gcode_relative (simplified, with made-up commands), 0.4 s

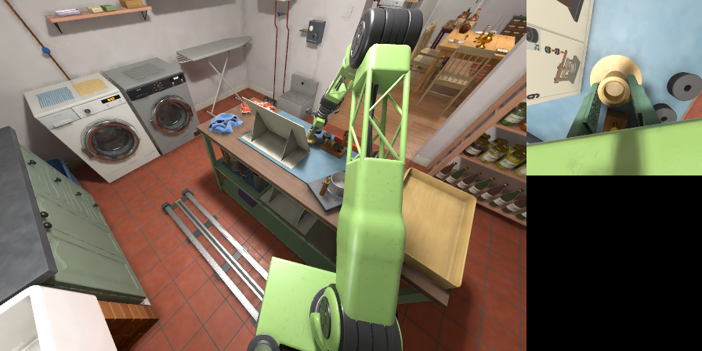R 951 144 79, 0 24 -97, 100 0 1, 41. Base. Camera 14 213 766, 61 15 -78, 24 -97 0

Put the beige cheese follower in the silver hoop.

G91 G1 X-50.9 Y-24.7 Z59.4 A-0.1 B0.0 C0.8 S32.5
